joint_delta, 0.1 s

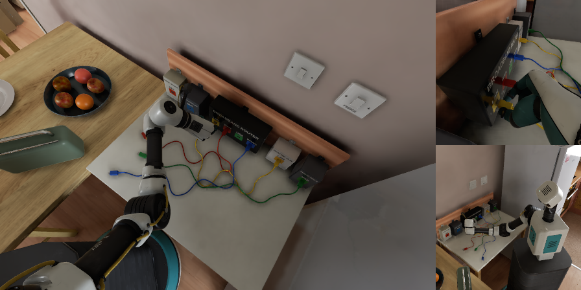R joints 26 24 66 -28 -94 141, 458 -579 57, 37 -45 -81, -78 -63 0, 2, tips 16 35 124, 16 60 126, 7 45 63, -10 43 56, -22 42 51. Torso joints 353. Base. Camera 67 -440 787, 38 -17 -91, -27 -96 7

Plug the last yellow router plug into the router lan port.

R524498459491526500498t504527489i505472487m500500500r500500500l501500501 B500500500
